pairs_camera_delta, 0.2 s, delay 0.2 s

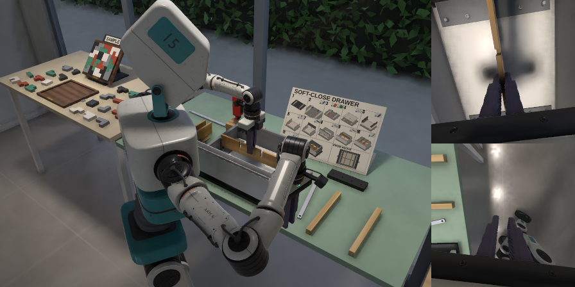R 212 229 1106, 3 83 56, -76 38 -53, 18. L 151 28 1594, 3 83 56, 64 -45 63, 8. Base. Camera 1027, -4 -83 -56

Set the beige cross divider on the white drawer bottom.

L: position x=+1 y=+17 z=+12 rotation rx=-0.1 ry=+0.1 rz=-0.1 grip=-7 | base forward=+0 left=+0 turn_left=+0.0
